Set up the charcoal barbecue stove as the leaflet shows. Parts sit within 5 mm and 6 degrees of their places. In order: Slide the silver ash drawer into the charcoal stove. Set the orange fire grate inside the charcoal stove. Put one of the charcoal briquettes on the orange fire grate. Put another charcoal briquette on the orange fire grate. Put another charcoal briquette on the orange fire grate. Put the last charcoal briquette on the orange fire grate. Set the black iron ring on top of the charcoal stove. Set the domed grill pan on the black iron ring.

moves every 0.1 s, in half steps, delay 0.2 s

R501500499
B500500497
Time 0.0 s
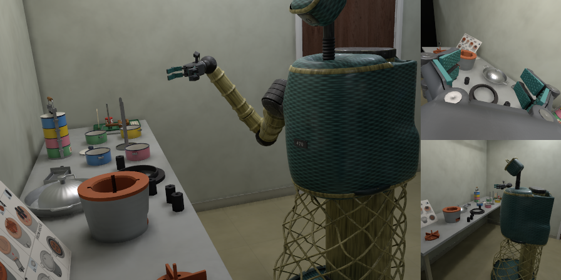C516 R464563722443508418418500557112e566655784

B500500491
B500500481
B500500471
R501498501 B500500462
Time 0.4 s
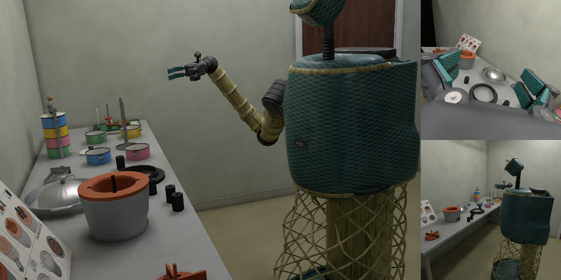C516 R465563725442508419419500559112e568656784

R501498501 B500500454
R503498500 B500500446
B500500439
R503498500 B500500433
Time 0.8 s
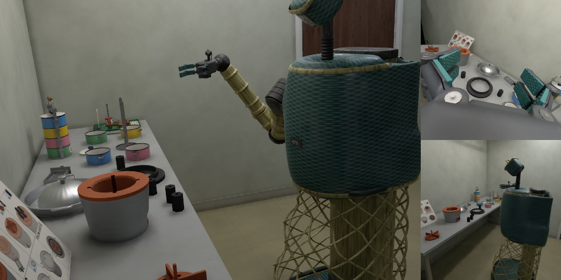C516 R477563743432508427427500568112e584655788

B500500428
B500500423
R501500499 B500500420
B500500419
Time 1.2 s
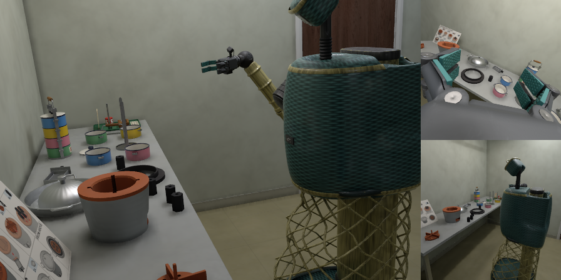C516 R502563769419508442442500581112e614656792

B500500418
R501498499 B500500418
B500500419
B500500423
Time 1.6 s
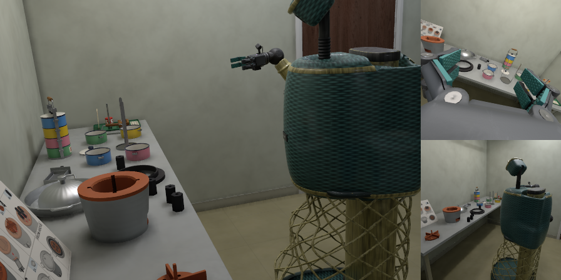C516 R537563793407508464463500593112e651656788

B500500426
B500500431
B500500437
R496500498 B500500443
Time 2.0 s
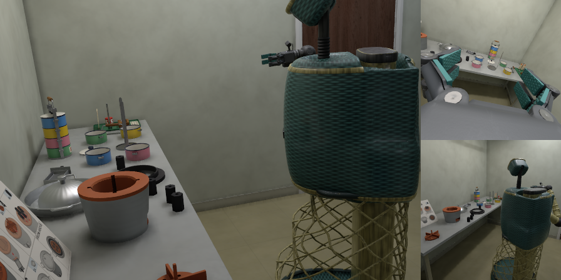C516 R579563808401508488488500599112e692656772

B500500452
B500500461
R497498497 B500500469
B500500478
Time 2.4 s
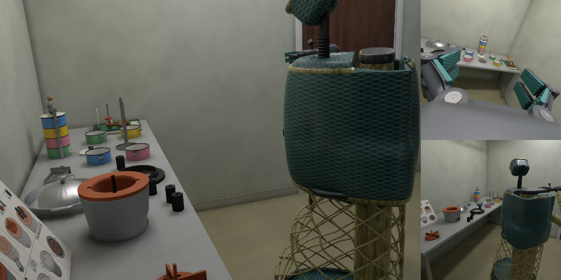C516 R602563811400508502502500600112e707656762

R496500498 B500500488
R494500500 B503500496
B512500500
B526500501
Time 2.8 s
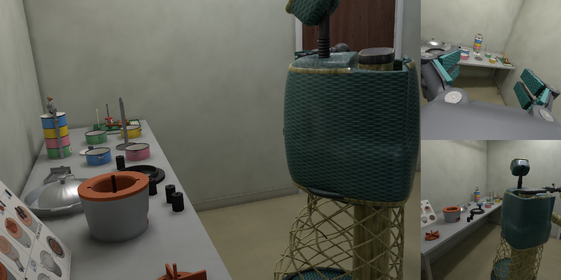C516 R611563812401508507507500600112e715656755

B539500502
B550500502
B557500502
B559500502
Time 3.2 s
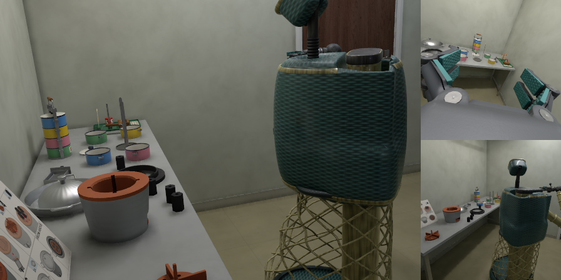C516 R599563817401508507507500600112e706656759

B558500503
B554500502
B545500502
B532500502
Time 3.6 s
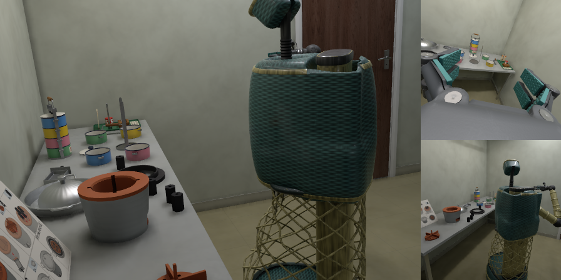C516 R575563827400508506506500600112e683655770

B518500501
B506500503
B501500511
B499500524
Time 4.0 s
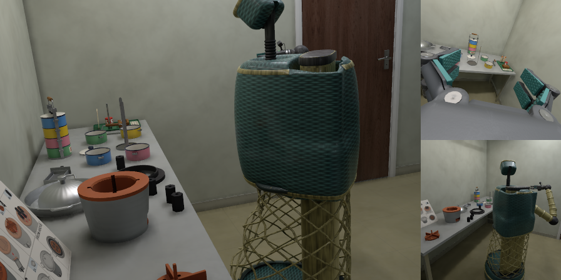C516 R563563831400508506506500600112e669655776

R494500500 B499500537
B499500548
R497498497 B500500558
B500500565
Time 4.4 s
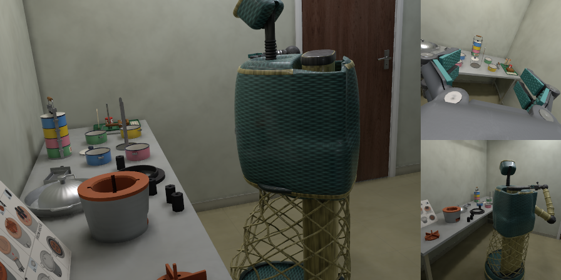C516 R545563829400508495495500600112e656655786

R496500498 B500500572
B500500576
B500500578
B500500577
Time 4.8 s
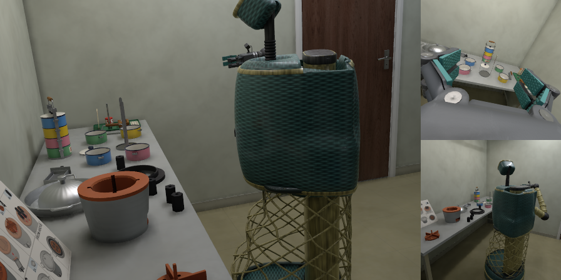C516 R514563822403508478478500597112e636655797

B500500573
R500498497 B500500568
B500500559
R501498499 B500500550
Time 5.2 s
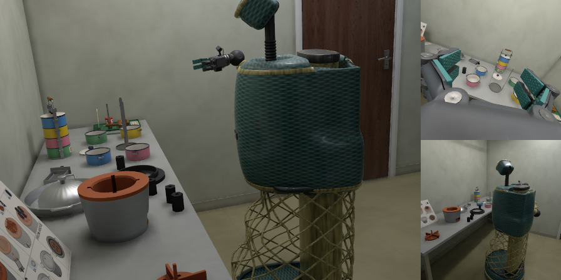C516 R475563803411508454454500589112e595655810

B500500540
R503498500 B500500528
R504500502 B500500516
R506500503
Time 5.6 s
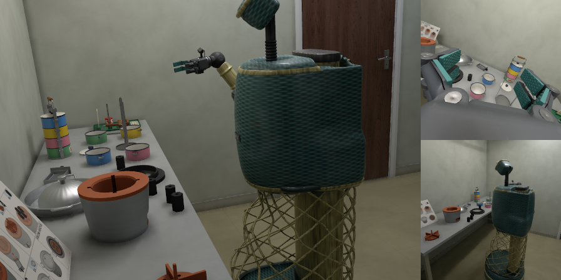C516 R458563790418508444444500583112e576655812

hold
hold
hold
R487500493501498499460
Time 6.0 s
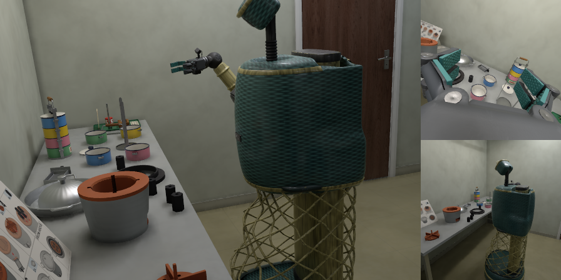C516 R457563789418508443443500582112e574656811

R473504487503496497460
R448508475506490492460
R429510466509486489460
R413512458510486488473
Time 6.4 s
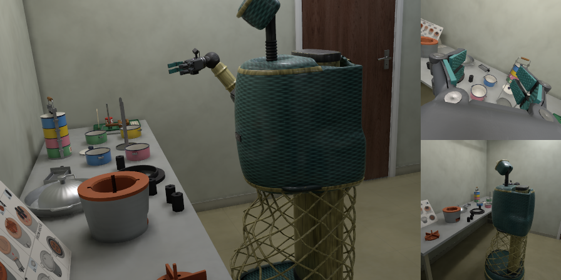C516 R453563788420510441441500581086e573654813

R406516457512484486500e442430549
R406518454512484486500
R406522454513484488500
R404524454513484488500
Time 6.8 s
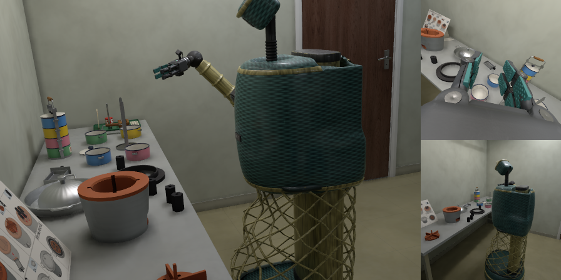C516 R432567778430524432430500572046e558638825

R405528455513484488500
R406532457514484489500
R409534457514484489500
R409536457514484489500e420420518
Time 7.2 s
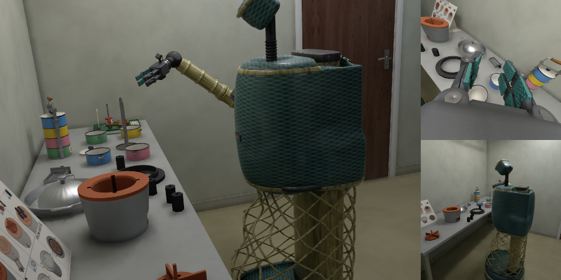C516 R412574768442536427422500562046e541623831

R412540457516484491500
R415542457517484492500
R413544455517484492500
R413544455517484492500
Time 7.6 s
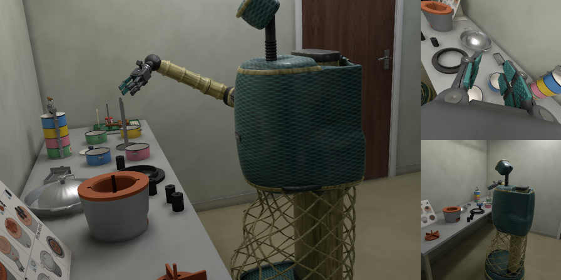C516 R393583760455549425414500551046e523607834

R416544455516484493500
R416546455516484493500
R415546454517484495500
R415546454519484493500
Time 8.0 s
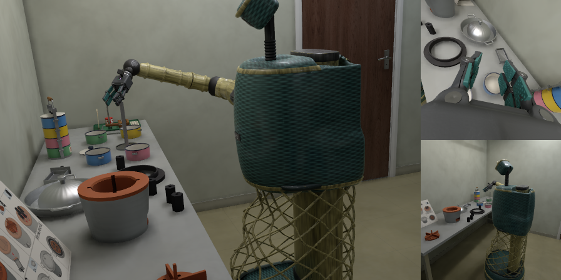C516 R377592753467558426409501541046e508594832

R416546455519486493500
R418548454518486496500
R419552455518484496500
R419558458518482496500e398464437
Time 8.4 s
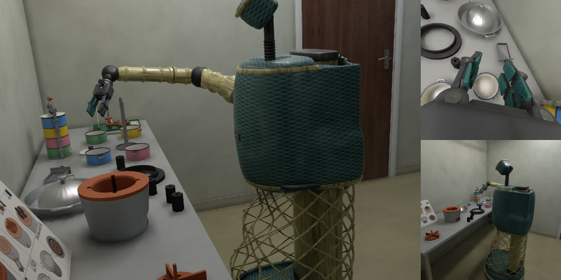C516 R359603744479569430405501530046e486577825

R420560460518484499500
R425566464518484499500
R426570468518484499500
R429576471518484499500
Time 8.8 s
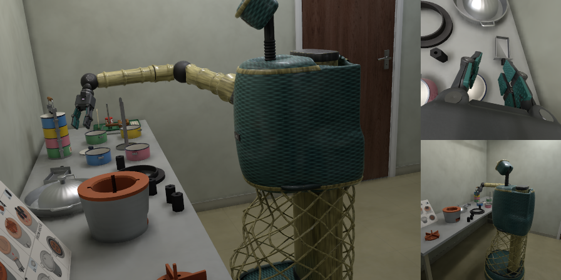C516 R342615735490578438401500517046e464567811

R433580476518484499500
R441576481517486500500
R448570486514488500500
R463554491511490500500
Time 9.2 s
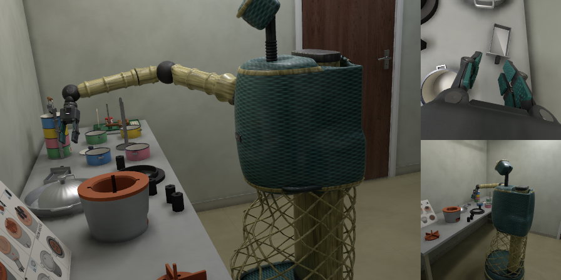C516 R327631728499586448400501504046e445566793

R475534488508494503500
R485520490506496503500
R490514493504498502500
R493510498
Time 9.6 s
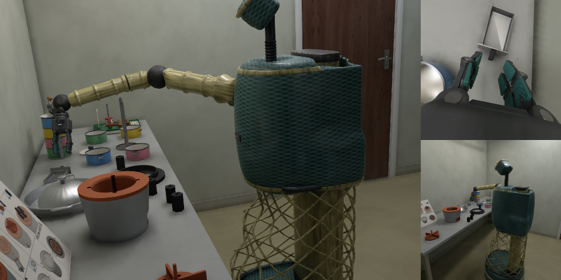C516 R320641726502589454400500497046e435569782

R499504499501500501500
R501498499
R503496500
hold
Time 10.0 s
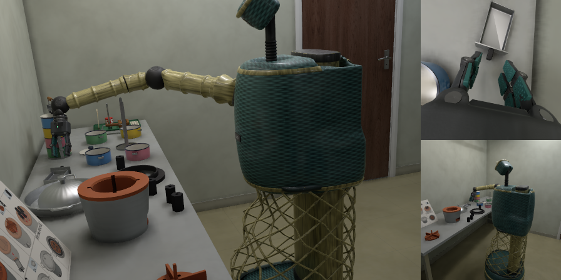C516 R318643726502590456400500496046e433570779

hold
hold
hold
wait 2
R500496497
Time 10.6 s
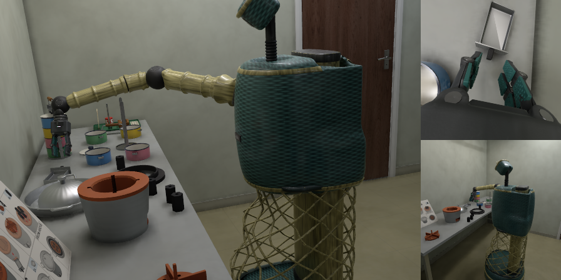C516 R319643726501590456400500497046e433570780

hold
R500498494
hold
hold
R504510496
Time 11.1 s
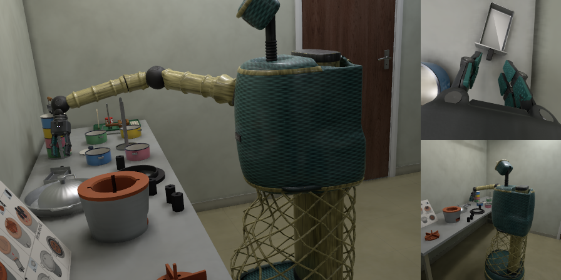C516 R318643725501590456400500497046e433570779

R507524490
R507540485501500499500
R508552479
R506550478
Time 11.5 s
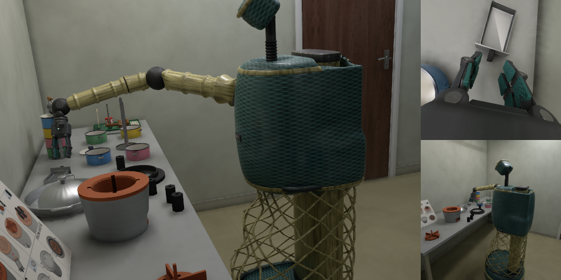C516 R319647724501590456400500496046e433570780

R503542480
R502528487
R502514490
hold
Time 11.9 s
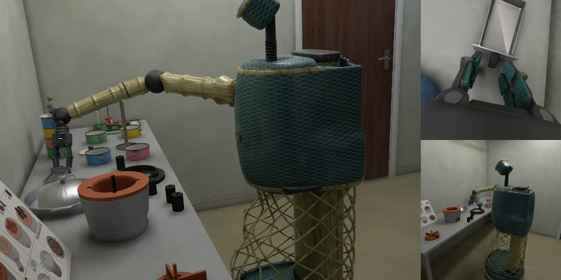C516 R320657720502590456400501496046e431574778

R500500497
hold
hold
hold
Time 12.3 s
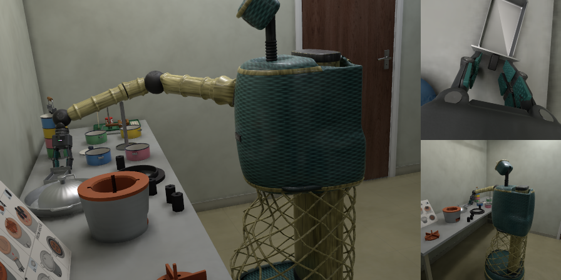C516 R320658719502590456400500496046e431575778

hold
R503498500
hold
R501498501
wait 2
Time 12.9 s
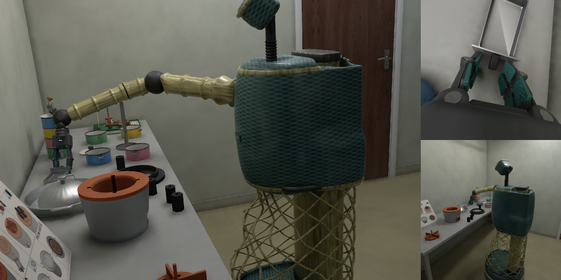C516 R320658720502590456400500497046e431575778

hold
R501498499500500500460
R501498499500500500460
R501498499500500500460
R501498499500500500467
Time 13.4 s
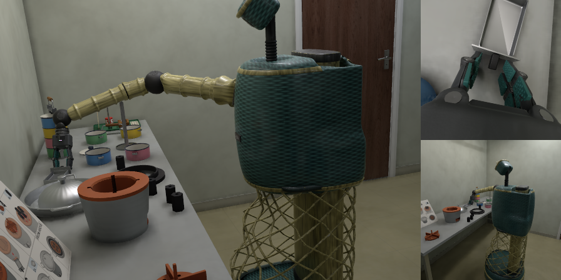C516 R320658720502590456400500497042e431575778

hold
hold
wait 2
R500484497
R501468499
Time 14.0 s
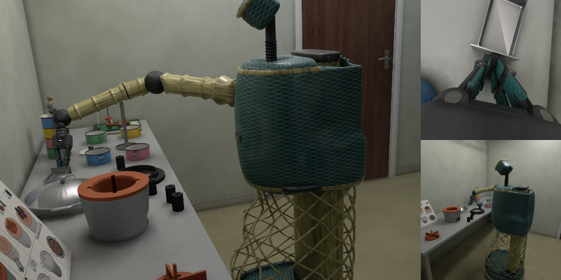C516 R320658720502590456400501497013e431575778

R501448499500502500500
R501432499500504500500
R501414499500508500500
R500398500500512500500
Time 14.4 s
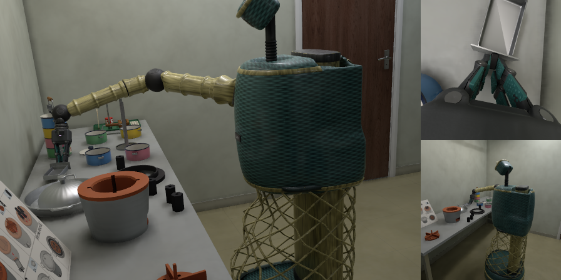C516 R320651720501590456400500498013e432573779

R501388499500514500500
R501386499500516500500e518446508
R506386494499516499500
R512388489499516499500
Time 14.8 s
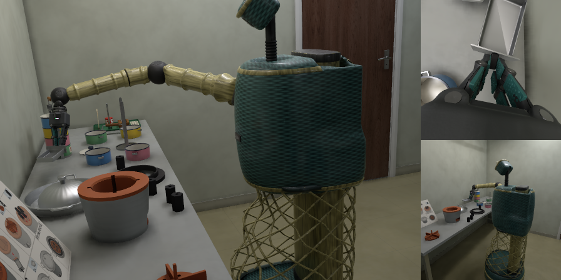C516 R320626720496590457400500509013e436561781

R522392479500518500500
R535398473499520501500
R552412456499522501500
R564430442499520499500
